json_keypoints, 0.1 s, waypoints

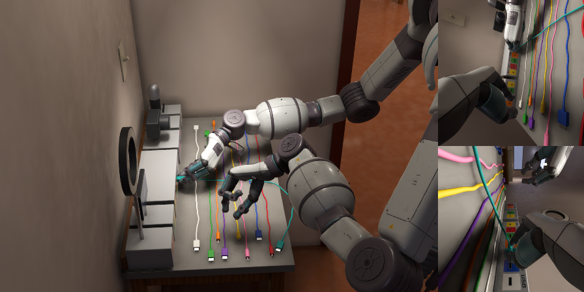R 753 6 41, 79 35 -51, -24 93 27, 1, tips 17 43 152, 24 73 155, 9 56 79. L 553 202 104, 33 55 -77, -90 44 -7, 8, tips 21 -38 153, 23 -78 155, 9 -54 93. Base. Camera 327 1274 1084, 19 -80 -57, -98 -21 -4
{"right": {"points": [658.5, -36.3, 102.2, 755.4, -3.8, 38.4, 750.3, 15.7, 44.1], "thumb": [17.1, 43.2, 151.9], "index": [24.2, 73.2, 154.8], "middle": [8.5, 56.0, 78.8]}, "left": {"points": [513.7, 136.2, 196.6, 540.3, 208.4, 103.5, 565.2, 196.3, 105.4], "thumb": [21.3, -38.0, 153.1], "index": [23.4, -77.8, 154.7], "middle": [8.6, -54.4, 93.2]}, "base": [0.0, 0.0, 0.000]}

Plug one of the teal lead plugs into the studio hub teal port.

{"right": {"points": [661.3, -34.4, 102.5, 758.4, -2.9, 38.8, 753.6, 15.9, 43.8], "thumb": [16.1, 43.2, 151.9], "index": [24.2, 72.3, 154.8]}, "left": {"points": [516.1, 136.4, 195.0, 542.8, 208.4, 101.8, 567.0, 196.7, 103.6], "thumb": [21.3, -39.5, 152.8], "index": [23.4, -76.9, 154.2], "middle": [8.6, -54.4, 93.4]}, "base": [0.2, -0.6, 0.000]}
